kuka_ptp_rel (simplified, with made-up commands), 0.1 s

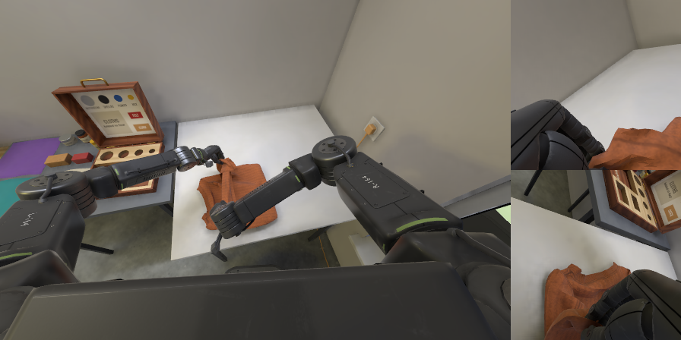R joints 69 4 -115 111 -151 74 -110, 318 91 896, 4 -25 -97, 64 75 -17, 1, tips 13 37 104, 18 50 106, 3 51 105, -11 45 102, -23 46 92. L joints 61 40 -95 80 45 -14 56, 588 119 895, 6 -38 -92, -94 28 -17, 1, tips 12 -26 105, 17 -41 105, 2 -39 106, -11 -38 102, -24 -40 92. Torso joints 842. Base. Head -3 56. Camera 125 -3 1499, 55 -3 -83, -5 -100 0

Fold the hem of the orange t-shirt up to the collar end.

R: PTP_REL {A1 -0.87, A2 -1.78, A3 -0.19, A4 -2.64, A5 0.19, A6 -0.48, A7 -0.30}
R: GRIP(0.0)
L: PTP_REL {A1 -0.86, A2 0.42, A3 -0.42, A4 -1.36, A5 0.80, A6 2.82, A7 -0.22}
L: GRIP(0.0)
